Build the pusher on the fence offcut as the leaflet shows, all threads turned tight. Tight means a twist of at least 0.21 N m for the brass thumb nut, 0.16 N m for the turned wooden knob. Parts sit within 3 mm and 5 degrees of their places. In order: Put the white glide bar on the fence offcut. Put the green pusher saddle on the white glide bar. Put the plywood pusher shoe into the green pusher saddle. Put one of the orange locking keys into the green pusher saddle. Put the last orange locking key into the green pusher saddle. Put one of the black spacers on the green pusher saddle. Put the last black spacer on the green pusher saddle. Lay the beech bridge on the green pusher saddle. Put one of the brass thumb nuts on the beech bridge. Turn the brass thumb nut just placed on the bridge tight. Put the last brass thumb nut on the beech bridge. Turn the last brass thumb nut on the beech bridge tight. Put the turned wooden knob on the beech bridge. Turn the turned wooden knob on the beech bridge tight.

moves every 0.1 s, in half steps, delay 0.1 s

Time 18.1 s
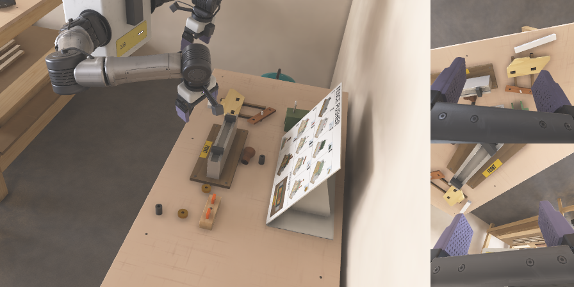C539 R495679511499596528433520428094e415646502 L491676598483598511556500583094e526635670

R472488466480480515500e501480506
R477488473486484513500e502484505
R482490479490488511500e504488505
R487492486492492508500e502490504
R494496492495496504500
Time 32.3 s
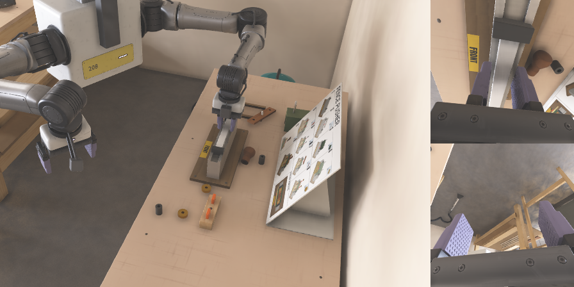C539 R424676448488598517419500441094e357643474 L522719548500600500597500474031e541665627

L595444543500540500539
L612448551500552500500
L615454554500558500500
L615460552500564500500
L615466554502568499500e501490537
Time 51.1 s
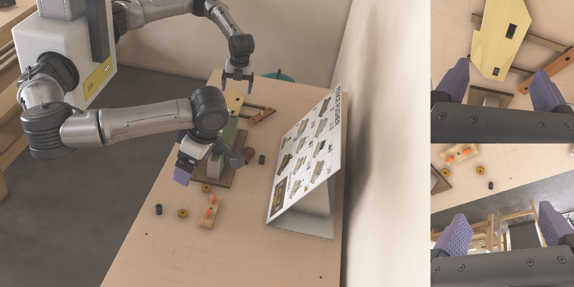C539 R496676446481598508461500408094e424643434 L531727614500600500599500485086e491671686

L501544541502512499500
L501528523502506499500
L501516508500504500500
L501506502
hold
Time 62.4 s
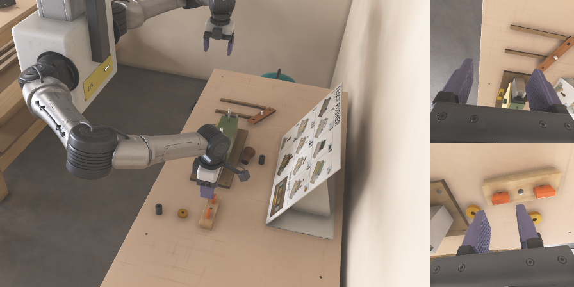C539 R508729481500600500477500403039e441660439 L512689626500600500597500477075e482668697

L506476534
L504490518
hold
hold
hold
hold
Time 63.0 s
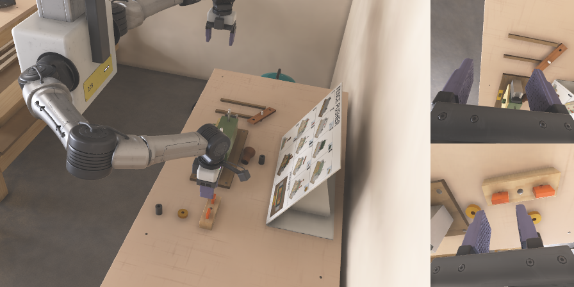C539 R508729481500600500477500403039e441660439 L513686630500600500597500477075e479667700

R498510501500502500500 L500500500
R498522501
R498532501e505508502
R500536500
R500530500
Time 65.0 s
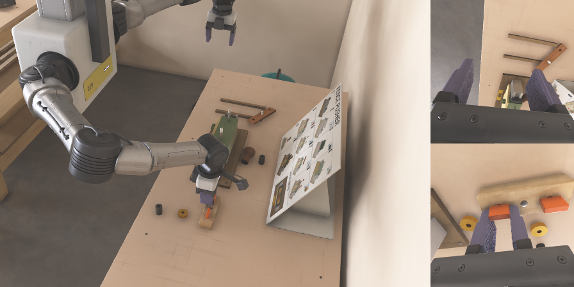C539 R508737481500600500476500403023e443664440 L513686630500600500597500477075e479666700

R500476500
R500460500
R499452503
R500444515
R501442532
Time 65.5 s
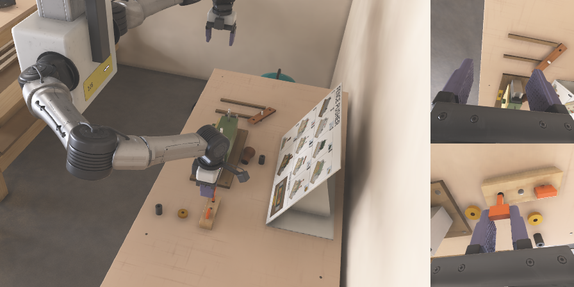C539 R508727482500600500476500403023e442659439 L513686630500600500597500477075e479666700

R499436557e520460522
R499432577
R499432588
R499436592
R497440593
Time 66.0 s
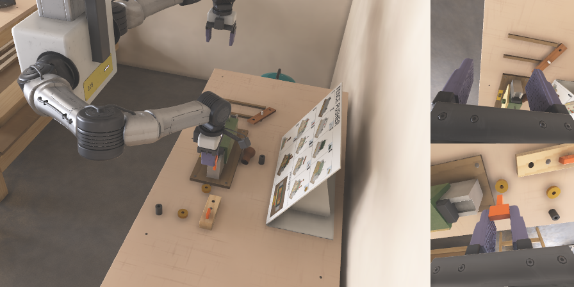C539 R508710501500600500476500403023e448649447 L513686630500600500597500477075e479666700

R498442595
R499446597e540458557
R498450601
R497458604
R497468604
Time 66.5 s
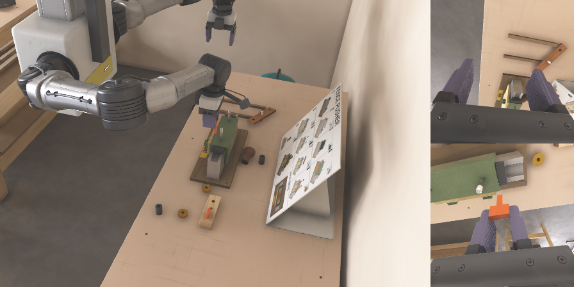C539 R507697527500600500476500403023e459640461 L513686630500600500597500477075e479666700

R498484606500500500500
R498504606e543486579
R497532593
R499556572
R499570546
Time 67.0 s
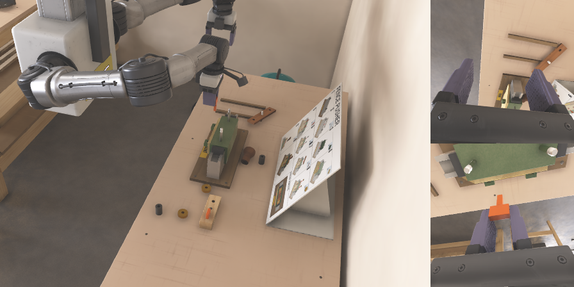C539 R506700551500600500476500403023e470639480 L513686630500600500597500477075e479666700

R500570526
R500558511
R500542504
R500524500
hold
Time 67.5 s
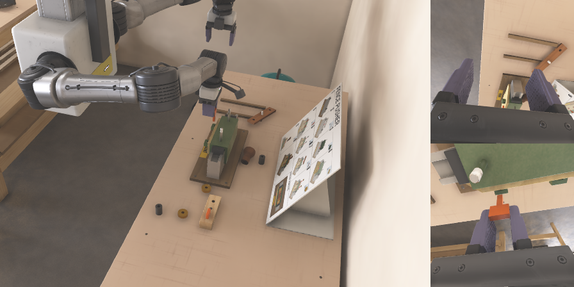C539 R506714555500600500476500403023e474647483 L513686630500600500597500477075e479666700

hold
hold
R502500499
R504504498
R505508498
R505510498
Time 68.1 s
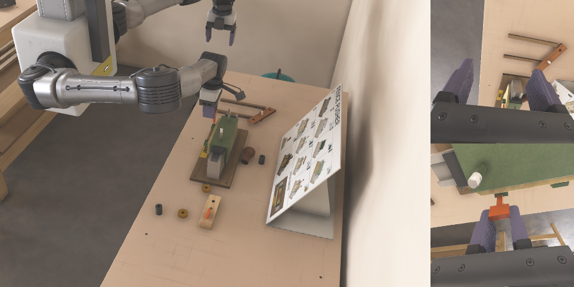C539 R507714555500600500476500403023e474647483 L513686630500600500597500477075e479666700

R504510498
R502512499
R502512499
R500512500
R500510500
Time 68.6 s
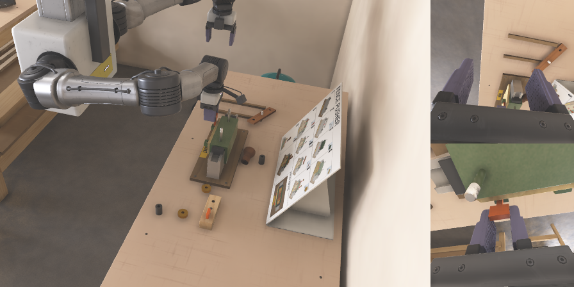C539 R508717554500600500476500403023e474649483 L513686630500600500597500477075e479666700

R499512498
R499512498
R500514500
R500516500
R500516500
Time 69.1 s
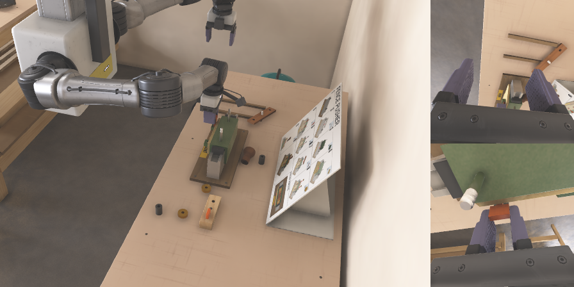C539 R508720554500600500476500403023e475651483 L513686630500600500597500477075e479666700

R500516500
R500514500
R500514500e502500504
R500514500
R500514500
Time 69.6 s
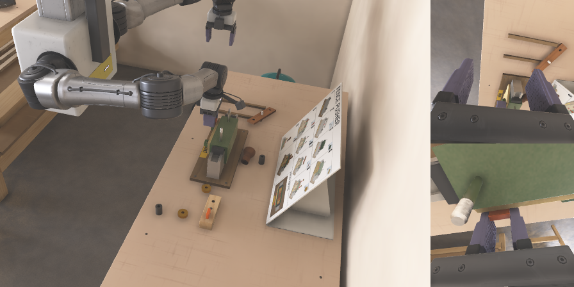C539 R508723554500600500476500403023e475651484 L513686630500600500597500477075e479666700

R500512500
hold
R500500500
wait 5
R500500500500500500511
hold
hold
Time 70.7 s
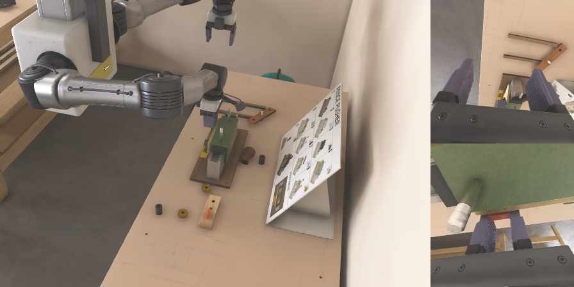C539 R508723554500600500476500403023e475652484 L513686630500600500597500477075e479666700

hold
hold
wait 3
R500488500
R500476500
R499458498
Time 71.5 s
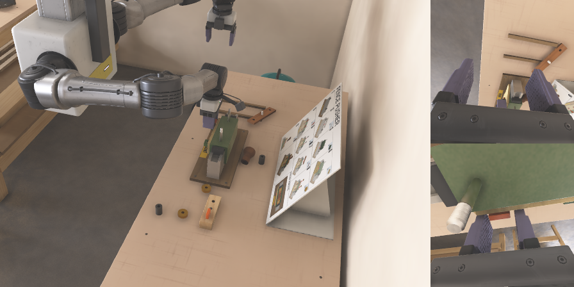C539 R508722554500600500476500403034e475651484 L513686630500600500597500477075e479666700

R499444494500500500504
R499432477
R499432452
R497444423
R496462401e452480425
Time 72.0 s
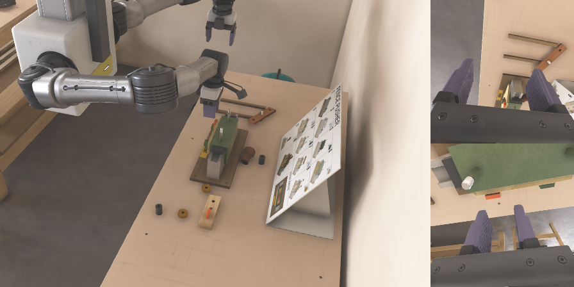C539 R507708550500600500476500403036e471644478 L513686630500600500597500477075e479666700

R496480391e448490420
R497490388e446500421
R497502388e445512424
R497508388e443514429
R494516387
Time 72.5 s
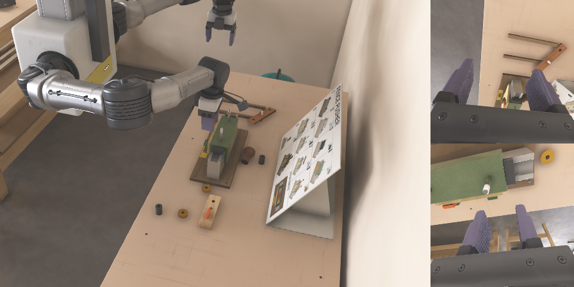C539 R507703522500600500476500403038e458643458 L513686630500600500597500477075e479666700

R495518389
R496526391
R496530391
R495538393e451524458
R496542397
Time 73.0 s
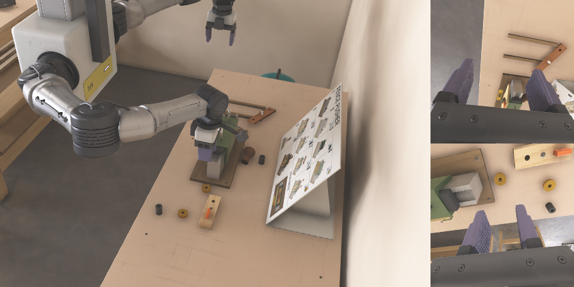C539 R505709490500600500476500403038e440651440 L513686630500600500597500477075e479666700

R497550403
R498558411
R498560431
R499556452
R500544476
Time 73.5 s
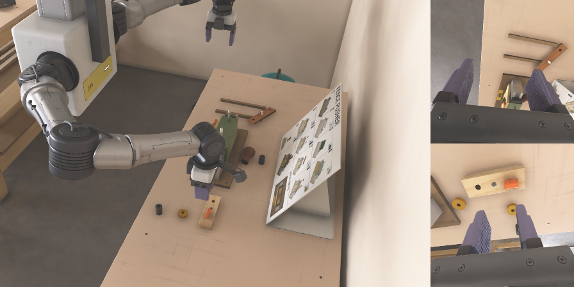C539 R505722470500600500476500403038e433658434 L513686630500600500597500477075e479666700

R500532489
R499516498
hold
hold
hold
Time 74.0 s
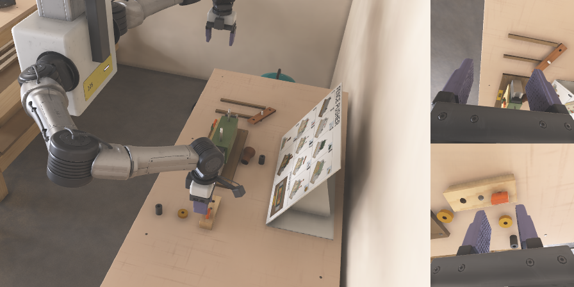C539 R504729466500600500476500403038e433661434 L513686630500600500597500477075e479666700

hold
R502510499
R502522499
R500532500e505506502
R500534500
R500530500
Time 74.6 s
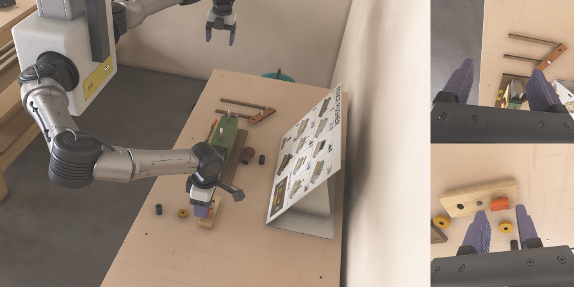C539 R505735466500600500476500403038e434662434 L513686630500600500597500477075e479666700

R500522500
hold
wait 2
R500500500500500500462
hold
hold
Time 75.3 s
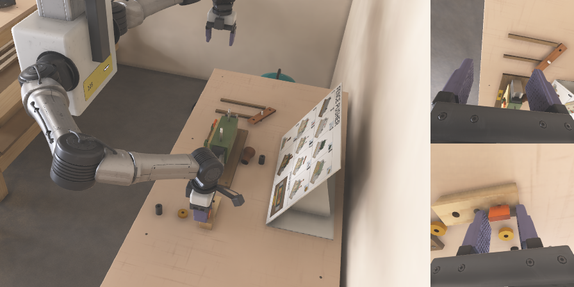C539 R505737466500600500476500403038e434664434 L513686630500600500597500477075e479666700

hold
hold
hold
hold
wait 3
R500488500
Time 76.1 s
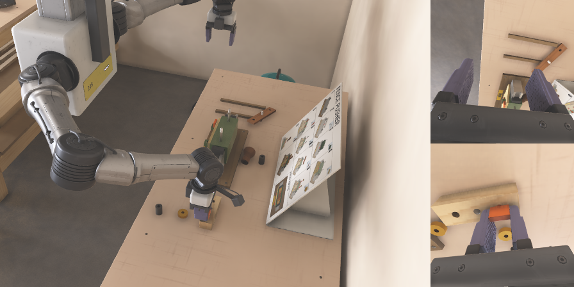C539 R505737466500600500476500403023e434664434 L513686630500600500597500477075e479666700

R500474500
R500458500
R501448502
R500444515
R498446536
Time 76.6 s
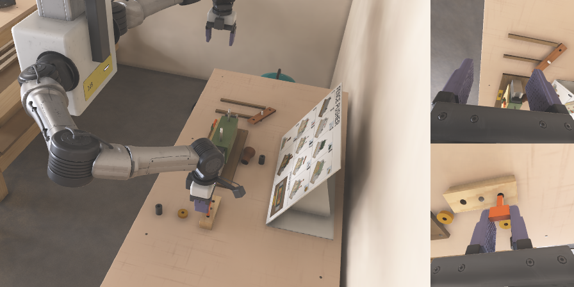C539 R505727467500600500476500403023e433660434 L513686630500600500597500477075e479666700

R497450567e517468514
R496454591e533466525
R495458607e542468532
R494464612e546474535
R494468612e551474541
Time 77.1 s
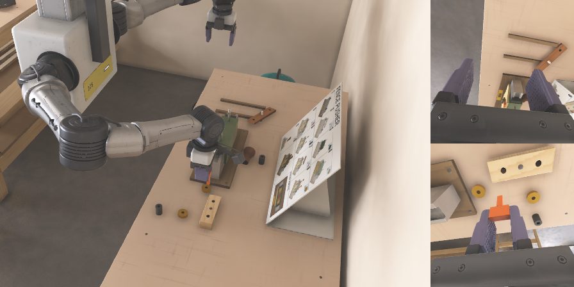C539 R503715490500600500476500403023e441652440 L513686630500600500597500477075e479666700

R494474612e553476547
R494478612e556476554
R495482613
R494488612
R495498607
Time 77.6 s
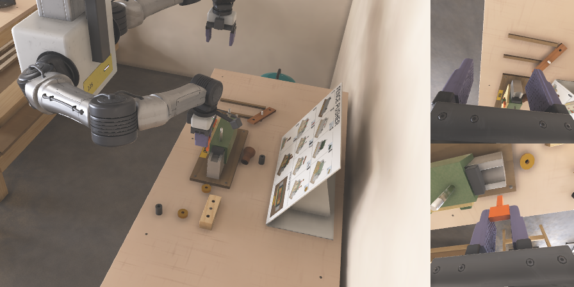C539 R502710519500600500476500403023e456646454 L513686630500600500597500477075e479666700

R496510585
R497520558e534502542
R499520529
R500516509
hold
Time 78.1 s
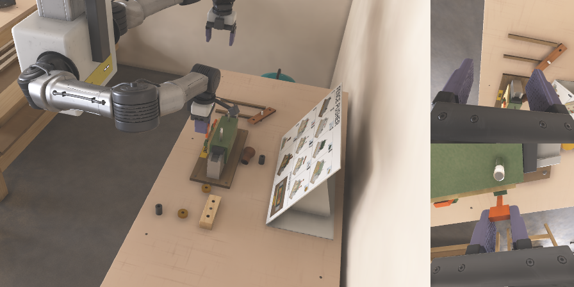C539 R501713533500600500476500403023e463647463 L513686630500600500597500477075e479666700

R500504500
hold
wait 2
R502502499
R506506499
R506510499
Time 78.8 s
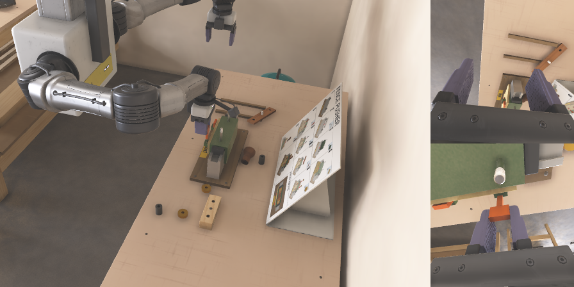C539 R502714533500600500476500403023e463648464 L513686630500600500597500477075e479666700

R504512500
R502512499
R500512500
R500510500
R500510500
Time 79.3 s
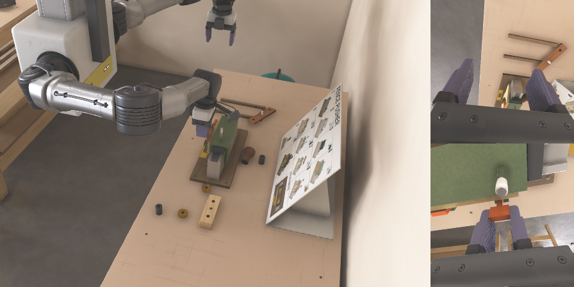C539 R502717533500600500476500403023e464649464 L513686630500600500597500477075e479666700

R500512500
R500514500
R500512500
R498512501
R498514501
